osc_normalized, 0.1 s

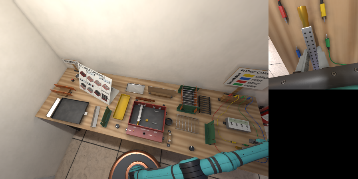R 544 -748 899, -7 -1 -100, 99 11 -7, 21. Base. Camera 200 -20 1957, 46 23 -86, 35 -94 -7

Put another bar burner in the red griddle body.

[0.000, 0.093, 0.108, 0.000, 0.000, 0.000, 0.99, 0.000, 0.000, 0.000]
